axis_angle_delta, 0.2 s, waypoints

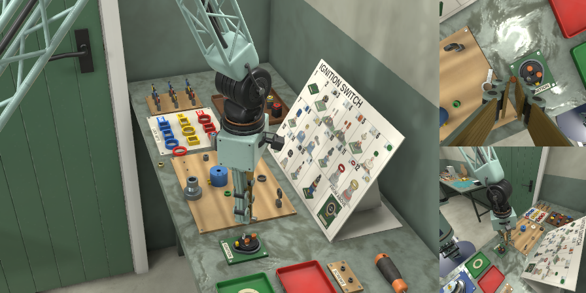R 681 314 67, 2 1 -100, -58 -81 -2, 11. Base. Camera 348 -676 938, 23 80 -55, 96 -28 -2

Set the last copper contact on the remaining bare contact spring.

position: -1.4 -2.0 -0.2; rotation: -0.29 0.27 -0.92 2.8; gripper: 0.9
base: 0.0 0.0 0.0
